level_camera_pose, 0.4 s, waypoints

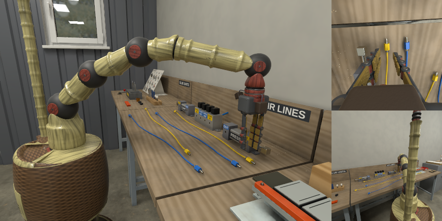R 306 295 648, 1 100 0, -95 1 -32, 34. Base. Camera 365, 0 25 97, 100 0 0
R576574412501600500405501468034 B500500500

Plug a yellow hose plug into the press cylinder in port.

R577586412500600500405500467027
